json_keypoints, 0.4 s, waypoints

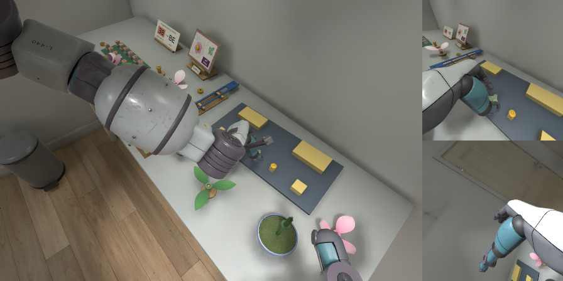R 706 38 1285, 71 71 7, 71 -71 1, 119, tips 21 -14 152, 30 130 154, 6 130 155. L 866 388 912, 53 -18 -83, -31 -95 1, 24, tips 21 -27 153, 22 -89 155, 8 -55 93. Camera 557 100 1473, 28 54 -79, 89 -45 1
{"right": {"points": [621.7, -46.3, 1277.0, 657.2, 87.6, 1284.3, 755.4, -10.8, 1286.3], "thumb": [21.3, -13.6, 151.9], "index": [29.9, 129.6, 153.6], "middle": [5.8, 130.2, 154.5]}, "left": {"points": [801.7, 409.8, 1010.7, 859.0, 367.0, 911.9, 872.7, 408.8, 911.5], "thumb": [21.2, -27.4, 153.4], "index": [22.1, -89.2, 154.7], "middle": [8.4, -54.6, 92.9]}}

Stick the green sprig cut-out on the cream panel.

{"right": {"points": [621.3, -46.2, 1277.2, 656.5, 87.8, 1284.4, 754.9, -10.4, 1286.6], "thumb": [21.2, -13.5, 151.9], "middle": [5.7, 130.2, 154.5]}, "left": {"points": [801.8, 407.2, 985.4, 859.9, 365.3, 886.6, 873.0, 407.5, 886.3], "thumb": [21.4, -27.6, 153.4], "index": [22.1, -88.9, 155.3], "middle": [8.1, -54.7, 92.9]}}
